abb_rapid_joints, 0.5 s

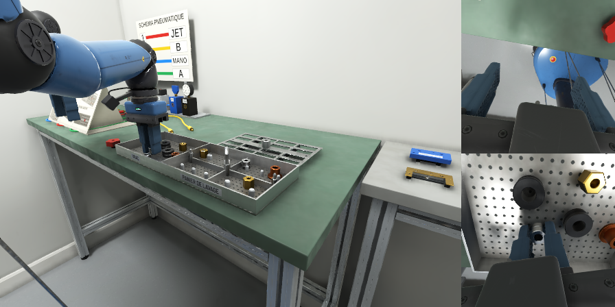R joints -35 13 83 0 -96 19, 441 33 21, -1 0 -100, 26 -96 0, 19. L joints 17 -11 124 0 -113 -17, 342 296 99, 0 0 -100, 0 -100 0, 94. Torso joints 808. Base. Camera 131 -497 224, 72 60 -36, 64 -77 -2
T_ROB_R: MoveAbsJ [-34.6,13.4,82.5,0.2,-96.4,19.3], vmax, fine, tool0;
T_ROB_R: g_MoveTo 19.0;
T_ROB_L: MoveAbsJ [17.0,-10.9,124.5,0.0,-113.4,-17.0], vmax, fine, tool0;
T_ROB_L: g_MoveTo 94.0;
Set_torso [808.4];
Set_base [0.0,0.0,0.0];

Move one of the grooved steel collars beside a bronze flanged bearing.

T_ROB_R: MoveAbsJ [-34.6,13.4,84.8,0.2,-98.7,19.3], vmax, fine, tool0;
T_ROB_R: g_MoveTo 0.0;
Set_base [-0.1,0.1,0.0];
